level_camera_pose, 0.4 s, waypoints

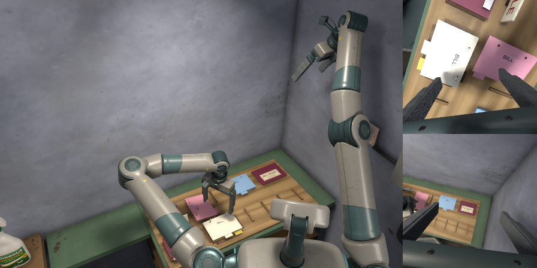R 372 638 1177, -31 86 42, 85 4 53, 128. L 15 1187 1027, -4 100 3, -84 -4 54, 119. Base. Camera 1289, -3 61 79, 100 5 0
R593660544469586542585504553128 L504797507496600503416496554119 B500500500

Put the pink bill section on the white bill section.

L490796520488599498402488483119
